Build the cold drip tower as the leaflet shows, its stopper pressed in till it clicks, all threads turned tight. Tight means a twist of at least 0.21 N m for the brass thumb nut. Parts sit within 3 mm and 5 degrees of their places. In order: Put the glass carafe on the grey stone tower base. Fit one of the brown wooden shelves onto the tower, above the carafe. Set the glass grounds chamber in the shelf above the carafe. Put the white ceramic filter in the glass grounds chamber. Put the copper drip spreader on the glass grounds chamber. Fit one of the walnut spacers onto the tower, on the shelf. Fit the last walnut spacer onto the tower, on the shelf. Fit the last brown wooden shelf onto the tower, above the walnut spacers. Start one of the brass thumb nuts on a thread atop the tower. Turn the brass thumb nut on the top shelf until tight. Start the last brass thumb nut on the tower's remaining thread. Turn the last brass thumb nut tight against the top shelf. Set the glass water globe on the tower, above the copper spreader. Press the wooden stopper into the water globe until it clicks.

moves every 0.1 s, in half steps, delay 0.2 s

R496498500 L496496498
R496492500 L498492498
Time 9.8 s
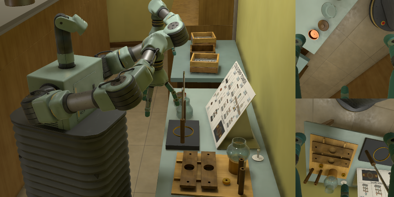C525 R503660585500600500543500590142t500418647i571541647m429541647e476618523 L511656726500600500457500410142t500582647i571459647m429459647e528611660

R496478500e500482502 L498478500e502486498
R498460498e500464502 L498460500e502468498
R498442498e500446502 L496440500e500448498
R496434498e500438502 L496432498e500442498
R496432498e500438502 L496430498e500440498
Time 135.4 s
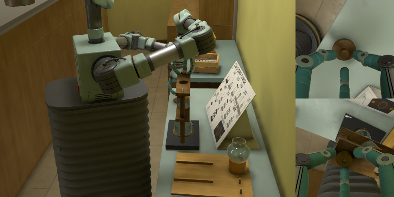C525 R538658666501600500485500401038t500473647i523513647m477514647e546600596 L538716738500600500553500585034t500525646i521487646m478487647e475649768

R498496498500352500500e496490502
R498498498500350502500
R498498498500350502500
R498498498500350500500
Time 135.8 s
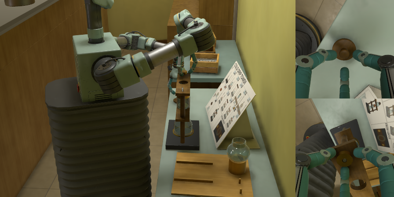C525 R538658666500600500567500426038t500473647i523513647m477514647e545597596 L538716738500600500553500585034t500525646i521487646m478487647e475649768

R498498496502350500500
R498498496502350500500
R498496496500350500500
R498496498500358500500
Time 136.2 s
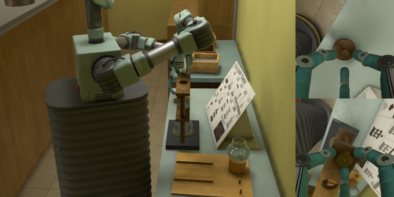C525 R538658666500600500599500487038t500473647i523513647m477514647e544595596 L538716738500600500553500585034t500525646i521487646m478487647e475649768

R498498498500396500500
R498498498500438500500
hold
hold
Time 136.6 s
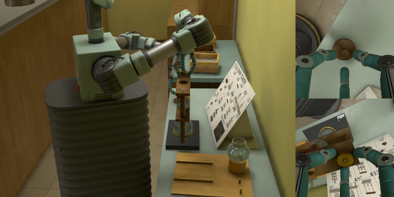C525 R538658666499600500582500558038t500473647i523513647m477514647e543593596 L538716738500600500553500585034t500525646i521487646m478487647e475649768

hold
hold
Rt500504500i496498500m504498500
Rt500505500i495498500m505497500
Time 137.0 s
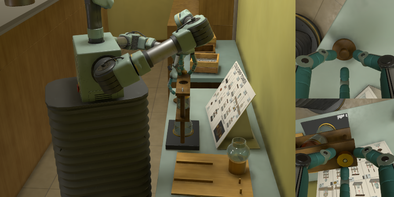C525 R538658666499600500574501567038t500473647i523513647m477514647e543593596 L538716738500600500553500585034t500525646i521487646m478487647e475649768

Rt500505500i495498500
Rt500505500i495497500m505497500
Rt500505500i495497500m505497500
Rt500505500i499499500m501499500
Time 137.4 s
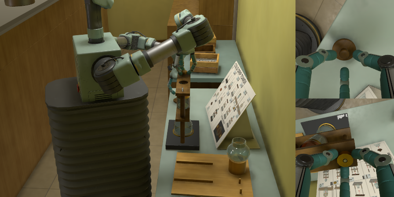C525 R538658666499600500574501567028t500478647i519511647m481511647e543593596 L538716738500600500553500585034t500525646i521487646m478487647e475649768

Rt500503499i495497498m505497498
Rt500507496i489494494m511494494
Rt500512493i483490490m517490490
Rt500513494i482490490m518490490
R498496498500508500500
R498496498500544500500i483490491
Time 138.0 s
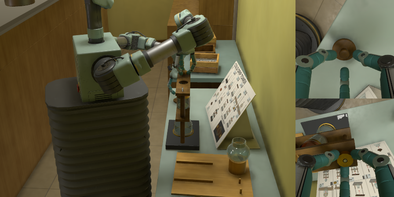C525 R538658666499600500574501567023t500481646i517510647m483510647e543593596 L538716738500600500553500585034t500525646i521487646m478487647e475649768

R498496498500586500500
R498496498500622500500e508518500
R498496498500638500500
R498496498500646500500
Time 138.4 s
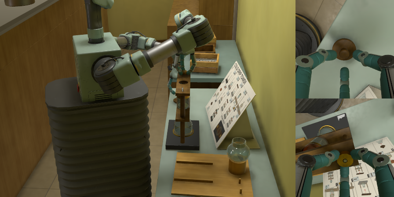C525 R538658666499600500585501553023t500481646i517510647m483510646e543593596 L538716738500600500553500585034t500525646i521487646m478487647e475649768

R498496498500648498500
R498496498500650498500
R498496498500650498500i482491491m516492492
R498498498500650500500
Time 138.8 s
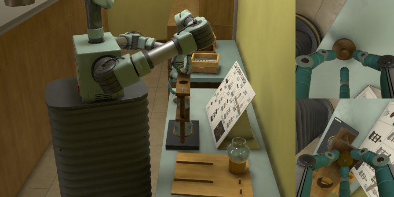C525 R538658666499600500598501481023t500481646i518509647m483509646e544596596 L538716738500600500553500585034t500525646i521487646m478487647e475649768

R500498498500650500500
R500496496500650500500e508524502
R500496496500650498500
R500498496500650498500
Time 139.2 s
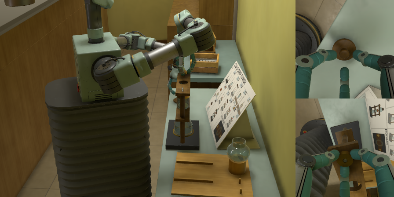C525 R538658666500600500555500417023t500481646i518509647m483510646e545598596 L538716738500600500553500585034t500525646i521487646m478487647e475649768

R500496496500648498500
R498498496500648500500
R498498496500648500500
R498498496500650500500
